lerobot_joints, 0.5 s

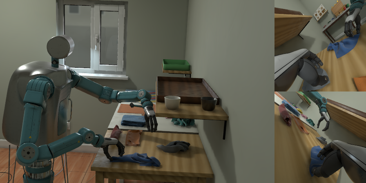R joints 6 36 -20 127 29 -46 3, 455 -148 25, 31 21 -93, 77 52 38, 37, tips 16 20 125, 21 73 126, 4 73 126. L joints 68 25 -49 72 83 -59 -39, 631 77 102, 10 -22 -97, -40 89 -24, 37, tips 15 -21 124, 21 -73 125, 4 -73 125. Torso joints 225. Base. Camera 613 -1772 710, -4 98 -21, 100 4 4
{"right_j1.pos": 5.7, "right_j2.pos": 35.9, "right_j3.pos": -20.3, "right_j4.pos": 127.4, "right_j5.pos": 28.9, "right_j6.pos": -45.6, "right_j7.pos": 3.5, "right_grip.pos": 39, "right_thumb_x.pos": 15.5, "right_thumb_y.pos": 20.2, "right_thumb_z.pos": 124.6, "right_index_x.pos": 21.1, "right_index_y.pos": 72.7, "right_index_z.pos": 125.6, "right_middle_x.pos": 4.4, "right_middle_y.pos": 72.7, "right_middle_z.pos": 125.5, "left_j1.pos": 67.9, "left_j2.pos": 24.8, "left_j3.pos": -49.5, "left_j4.pos": 71.8, "left_j5.pos": 83.0, "left_j6.pos": -58.8, "left_j7.pos": -39.4, "left_grip.pos": 39, "left_thumb_x.pos": 14.7, "left_thumb_y.pos": -20.9, "left_thumb_z.pos": 124.2, "left_index_x.pos": 20.9, "left_index_y.pos": -72.8, "left_index_z.pos": 125.2, "left_middle_x.pos": 4.1, "left_middle_y.pos": -72.9, "left_middle_z.pos": 124.9, "t1.pos": 224.6, "forward.pos": 0.0, "left.pos": 0.0, "turn_left.pos": 0.0}

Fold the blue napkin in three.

{"right_j1.pos": 5.6, "right_j2.pos": 35.9, "right_j3.pos": -20.4, "right_j4.pos": 127.0, "right_j5.pos": 29.0, "right_j6.pos": -45.2, "right_j7.pos": 3.3, "right_grip.pos": 42, "right_thumb_x.pos": 16.0, "right_thumb_y.pos": 16.4, "right_thumb_z.pos": 125.1, "right_index_x.pos": 21.1, "right_index_y.pos": 73.1, "right_index_z.pos": 125.6, "right_middle_x.pos": 4.5, "right_middle_y.pos": 72.7, "right_middle_z.pos": 125.5, "left_j1.pos": 67.9, "left_j2.pos": 19.8, "left_j3.pos": -50.0, "left_j4.pos": 69.4, "left_j5.pos": 83.1, "left_j6.pos": -57.9, "left_j7.pos": -41.5, "left_grip.pos": 38, "left_thumb_x.pos": 14.9, "left_thumb_y.pos": -20.9, "left_thumb_z.pos": 124.2, "left_index_x.pos": 20.8, "left_index_y.pos": -72.9, "left_index_z.pos": 125.2, "left_middle_x.pos": 4.2, "left_middle_y.pos": -73.0, "left_middle_z.pos": 124.8, "t1.pos": 224.5, "forward.pos": 0.0, "left.pos": 0.0, "turn_left.pos": 0.0}
